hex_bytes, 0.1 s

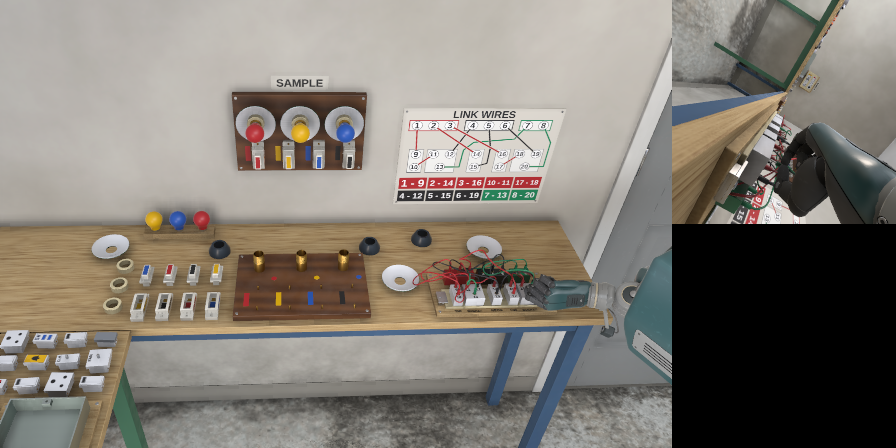R 505 994 1030, -53 18 83, -84 2 -55, 0, tips 18 38 106, 19 53 108, 6 45 63, -10 43 56, -22 42 51. Base. Camera 1916, 2 63 78, 100 -3 0

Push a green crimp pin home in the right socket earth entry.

81980D802800800800FFF800800800800800800800800800800800800800800800800800800
